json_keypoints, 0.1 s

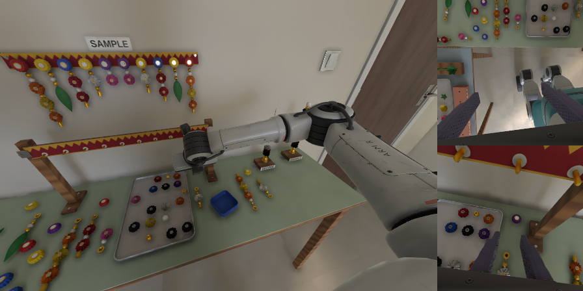R 585 -135 110, 60 -7 -80, -11 -99 1, 42. L 260 267 377, 0 0 -100, 0 -100 0, 128. Head -26 33. Camera 150 -38 507, 75 -36 -55, -43 -90 0
{"right": {"points": [513.8, -126.1, 205.7, 588.9, -103.8, 109.6, 582.1, -165.3, 109.9]}, "left": {"points": [260.0, 267.0, 497.1, 260.0, 193.1, 377.0, 260.1, 341.1, 377.1]}, "head": [-0.446, 0.583]}

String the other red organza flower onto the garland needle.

{"right": {"points": [539.6, -88.6, 192.9, 615.1, -63.3, 98.0, 610.5, -125.0, 98.1]}, "left": {"points": [260.2, 267.1, 497.8, 260.4, 193.1, 377.8, 260.1, 341.1, 377.8]}, "head": [-0.443, 0.583]}
